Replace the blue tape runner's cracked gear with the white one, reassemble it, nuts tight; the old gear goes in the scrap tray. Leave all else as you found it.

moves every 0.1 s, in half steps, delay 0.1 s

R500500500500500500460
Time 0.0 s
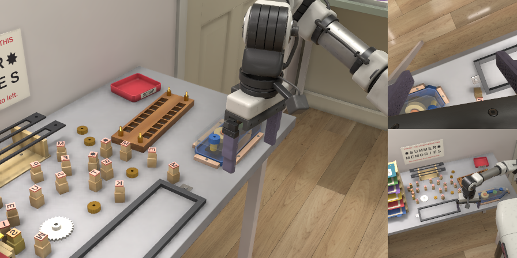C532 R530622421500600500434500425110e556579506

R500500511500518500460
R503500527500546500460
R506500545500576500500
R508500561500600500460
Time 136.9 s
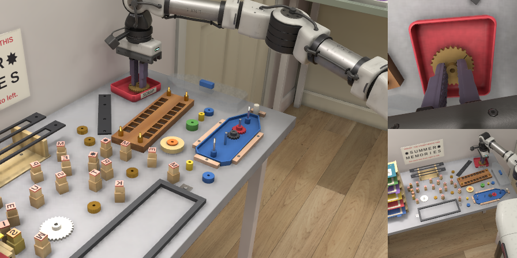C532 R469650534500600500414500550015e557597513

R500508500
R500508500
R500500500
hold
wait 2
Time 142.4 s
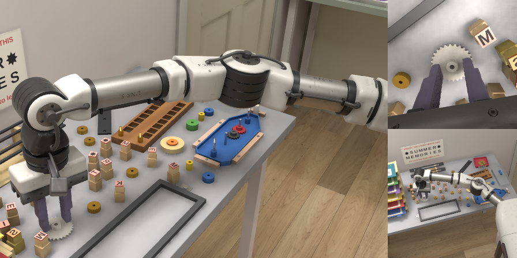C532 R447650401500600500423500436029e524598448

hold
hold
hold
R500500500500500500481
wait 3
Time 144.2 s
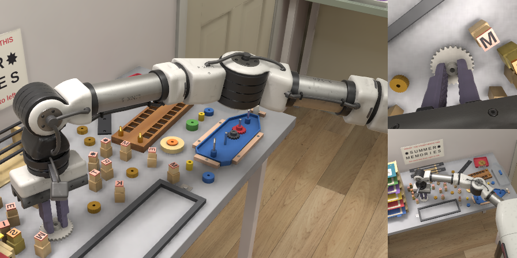C532 R447649401500600500423500436015e524598448

R501436498
R504432501500502500500
R516436515500510500500
R531448531500520500500
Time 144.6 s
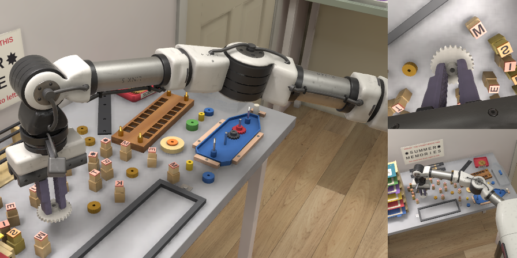C532 R449637402500600500421500438015e526592448

R554466553500530500500
R573482567499536497500
R584492578499538497500
R585498578499540497500
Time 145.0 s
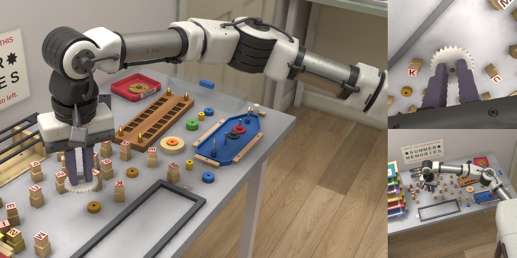C532 R462632415499600500409499458015e531587472

R585502578499540497500
R585502578501540498500
R585500580501538498500
R585500580501540498500
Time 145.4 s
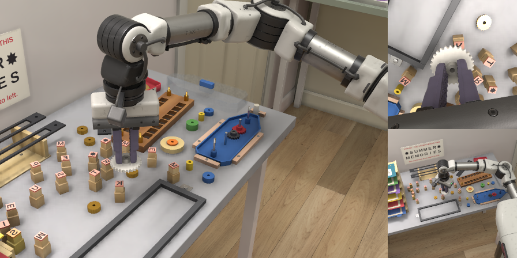C532 R481632433499600501401499488015e543584494

R585500580499540497500
R585500578499540497500
R585500578498540499500
R585500578500540500500
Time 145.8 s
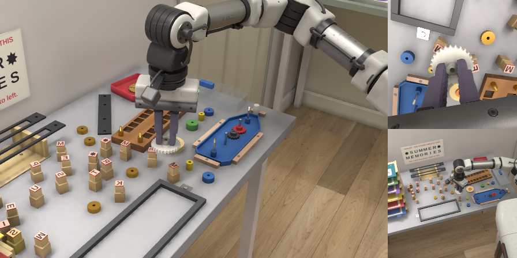C532 R496632447500600500401500513015e560582511

R583502579501538498500
R583502579501538498500
R583504579499540497500
R582508577498538499500
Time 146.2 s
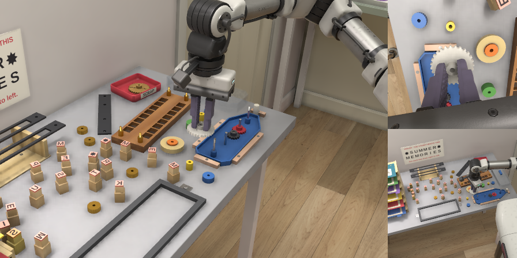C532 R513632463500600500408500539015e581581523

R566518562500532500500
R547528544501526498500
R525536523501516498500
R510534508
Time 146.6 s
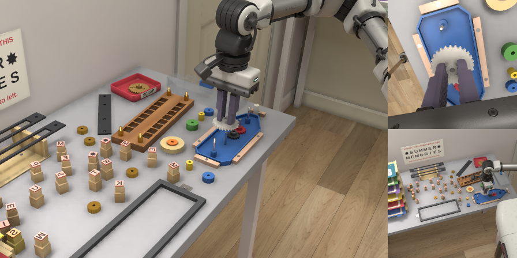C532 R524638472500600500417500556015e595583528

R500522500
R498508499
hold
hold
R500500500
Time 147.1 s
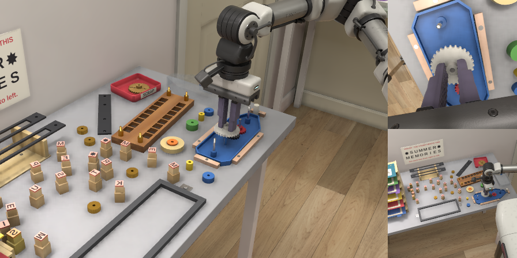C532 R524640472500600500417500556015e595584529

R500504500
R499506502
R499508502
R500510500
R500512500
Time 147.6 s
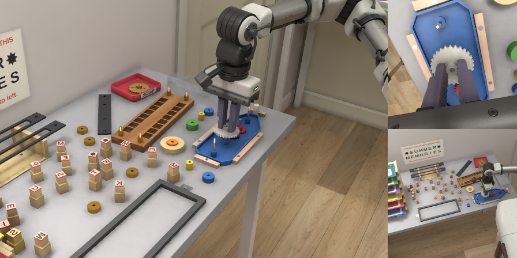C532 R524642473500600500417500556015e595584529

R500512500
R500512500
R500510500
R500510500
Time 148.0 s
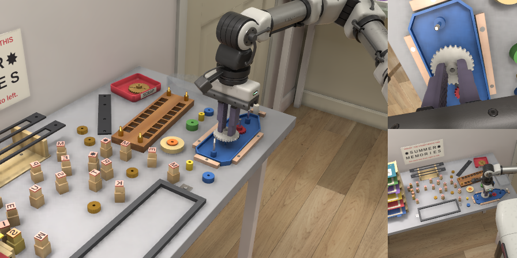C532 R524644472500600500417500556015e595585529

R500510500
R500512500
R500512500
R500512500
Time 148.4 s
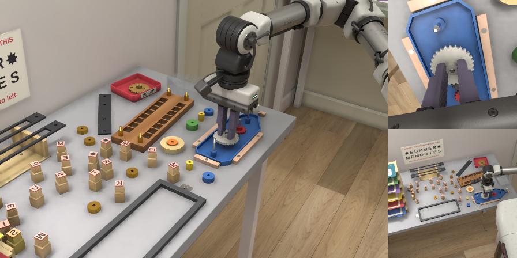C532 R524646472500600500417500556015e594586529

R500510500
R500510500
R500512500
R500512500
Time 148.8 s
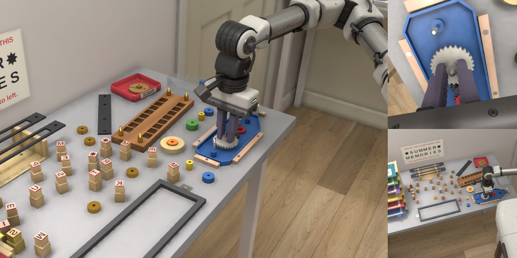C532 R524648472500600500417500556015e594587530

R500508500500500500511
R500504500
hold
hold
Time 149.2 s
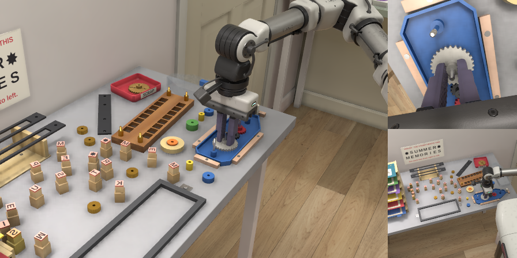C532 R524650472500600500417500556016e594588530

hold
hold
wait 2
R500482500
R500464500
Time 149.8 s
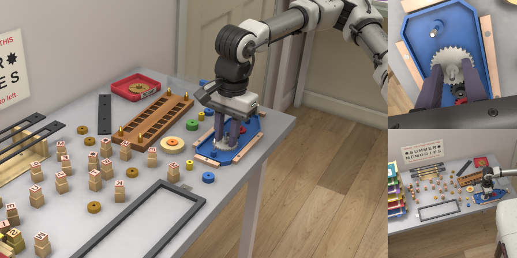C532 R524650472500600500417500556026e594588530

R500448500
R497444501500498500518
R483448506500492500500
R461460511500486500500
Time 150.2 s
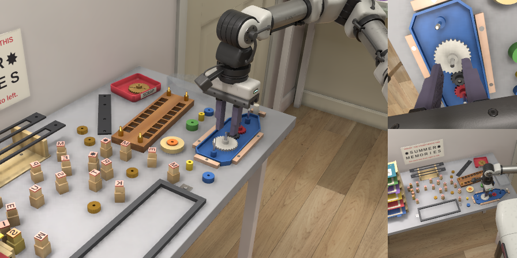C532 R523638473500600500416500554026e594583528

R433476517500478500500
R413486524500474500500
R401494528500472500500
R399498529500470500500
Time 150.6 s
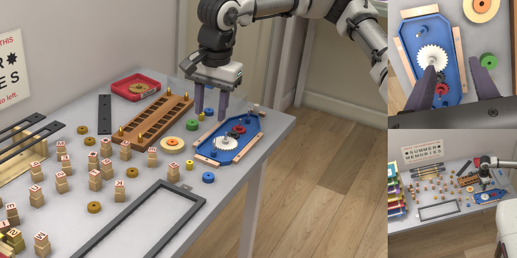C532 R509635477500600500409500542044e583584525

R398502531502470501500
R396500530502470501500
R396500530501470503500
R397500529499470502500
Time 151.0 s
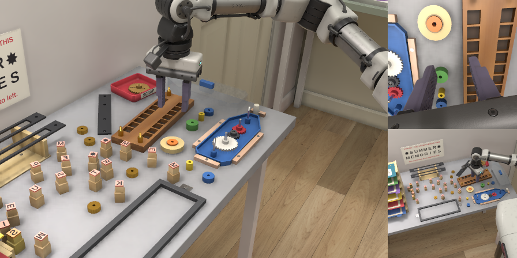C532 R486634483501600500402501519044e568587519

R398502531501470503500
R398502531502470501500
R398506531502470501500
R401514528501472503500
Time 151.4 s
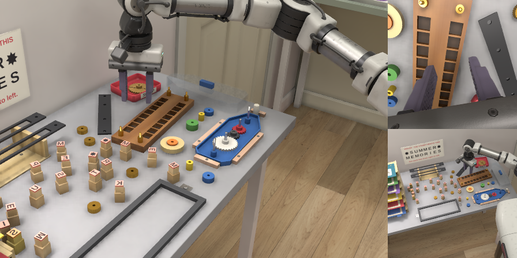C532 R468635489501600500400501500044e552590507

R422528523501476503500
R447540516501480503500
R471546508502488501500
R488546504
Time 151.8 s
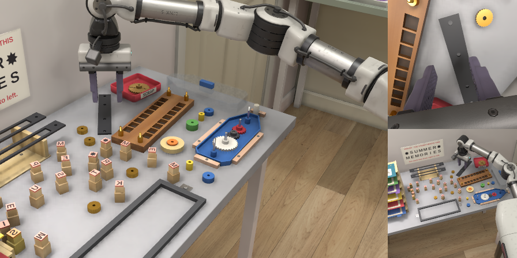C532 R453642493501600500401501484044e543595498

R497530501
R500512500
hold
hold
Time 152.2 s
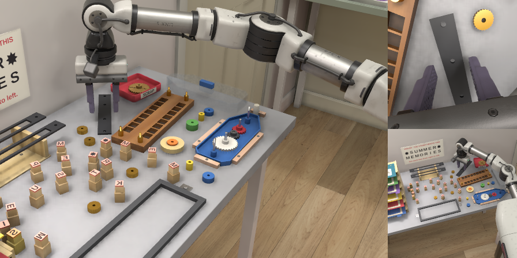C532 R453646493500600500401500484044e543596498

R500514500
R500524500
R499530502
R499526502
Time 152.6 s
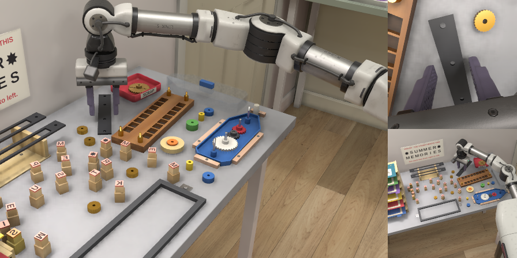C532 R453649493500600500401500484044e543598499

R500520500
R500514500
R500508500
hold
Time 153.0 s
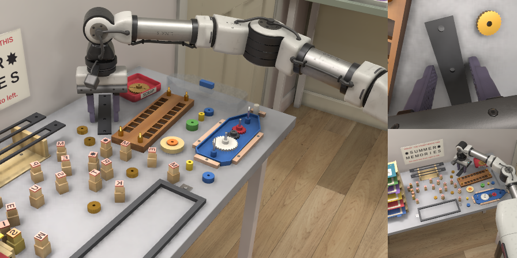C532 R453653493500600500401500484043e543600499

R500502500500500500482
hold
hold
hold
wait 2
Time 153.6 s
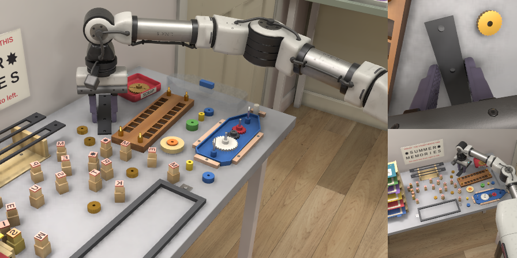C532 R453653493500600500401501484030e543600499

hold
R500502500499500502493
R500502500499500502504
hold
hold
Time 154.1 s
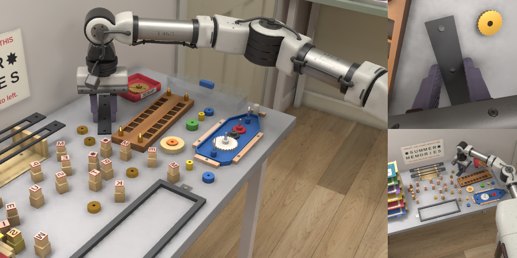C532 R453653493500600500401500484030e543600500

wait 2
R500492500
R500480500
R500462500
R500452500
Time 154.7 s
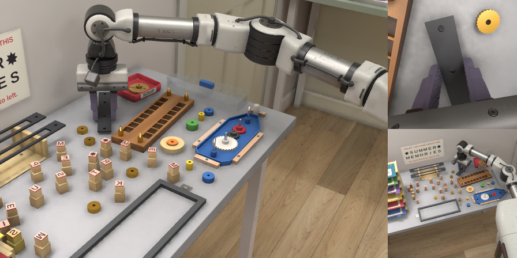C532 R453648493500600500401500484030e543598499

R500448500
R503448499
R517448494501506498500
R539448487501516498500
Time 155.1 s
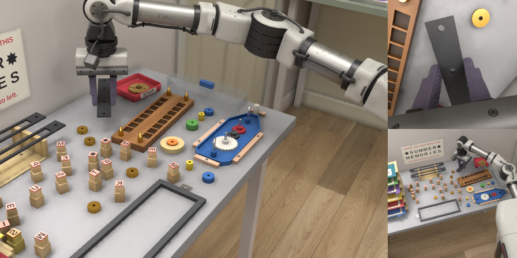C532 R455637492500600500401500487030e544593498

R570462480500524500500
R594478472500526500500
R609492469498528499500
R610498465498530499500
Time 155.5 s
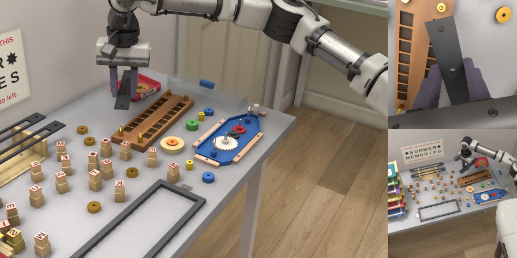C532 R474633487499600501400499506030e558588512

R610500465498530499500
R612500466499530497500
R612500466499528497500
R610502465499528497500e572492535
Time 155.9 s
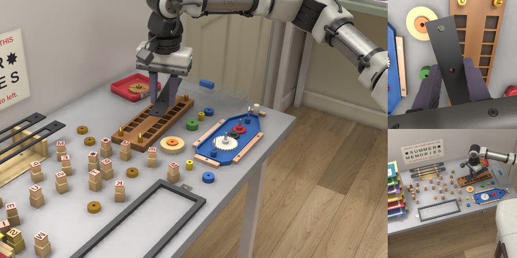C532 R494633481499600501403499523030e574585521

R610502465498530499500e574494531
R609504467498530499500
R602510469498528499500
R588518472499524497500
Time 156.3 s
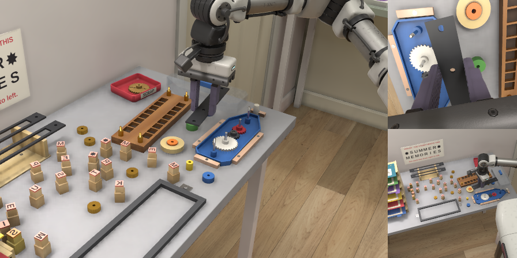C532 R515633475499600501410499543030e589583527

R559526480499518497500
R530528490498510499500
R508520497
hold
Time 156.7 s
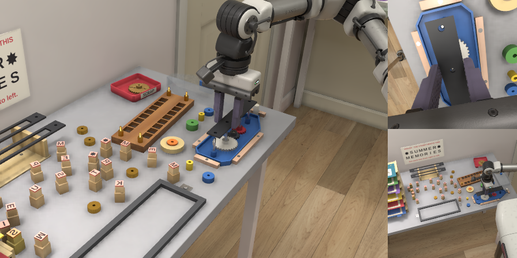C532 R524638472500600500414500550030e594584529

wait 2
R500502500
R500504500
R500508500500502500500
R500508500
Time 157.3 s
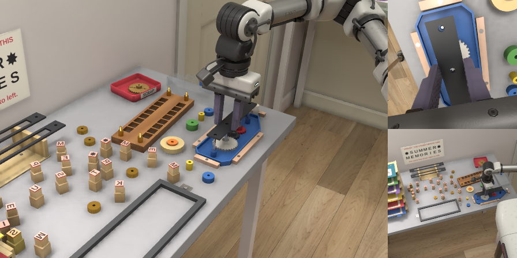C532 R524639472500600500414500550030e594584529

R500510500
R500510500
R500512500
R500510500
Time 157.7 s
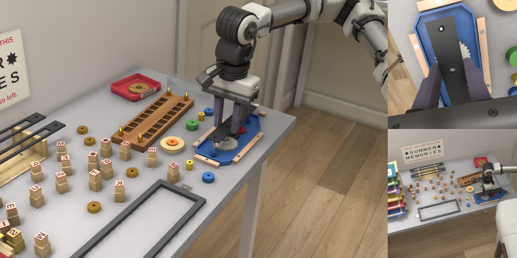C532 R524641472500600500414500551030e594585529

R502510501
R501510503
R499512502
R500512500
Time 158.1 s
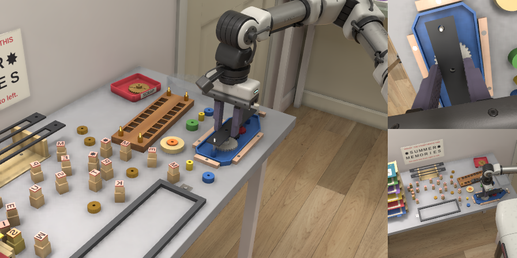C532 R524643472500600500414500551030e594586529

R500510500
R500510500
R500510500
R500512500
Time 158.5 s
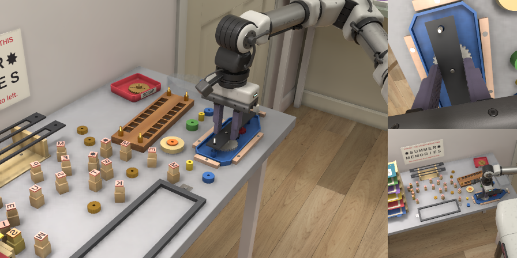C532 R524646472500600500414500551030e594587529

R500512500
R500512500
R500508500500500500511
hold
